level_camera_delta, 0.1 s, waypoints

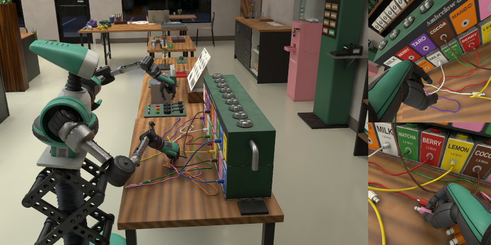R -73 853 1747, 2 88 48, 100 -5 5, 0, tips 16 36 124, 16 58 125, 7 44 71, -9 41 62, -21 39 57. L -95 612 1981, 0 100 0, -97 0 -24, 13, tips 15 -27 124, 15 -67 126, 6 -44 74, -10 -40 66, -21 -39 60. Base. Camera 875, -1 36 93, 100 2 0

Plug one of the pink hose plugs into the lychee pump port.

R500498520499500501499t500506498i500496499m500500500r500500500l500501499 L501501501500500500501t500501500i500500500m500500500r500500500l500500500 B500500500
